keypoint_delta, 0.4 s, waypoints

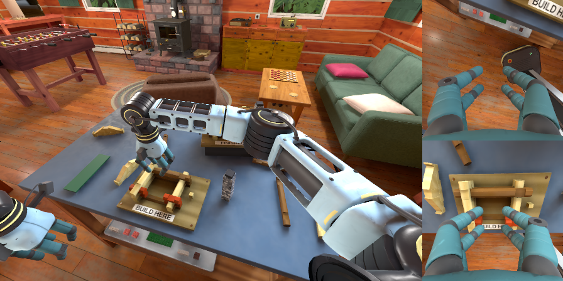R -176 441 357, -1 100 1, 96 2 -28, 30, tips 19 -23 130, 19 23 131, -19 23 131, -19 -23 131. L -351 432 123, 0 100 0, 100 0 2, 31, tips 18 24 131, 19 -23 131, -19 -24 131, -19 24 131. Base. Head -23 42. Camera 571, 0 67 74, 100 0 0

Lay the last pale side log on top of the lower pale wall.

R654510541507501497498500500t500500500i500500500m500500500r500500500 L500500500504500499495500499t500500500i500500500m500500500r500501500 B500500500
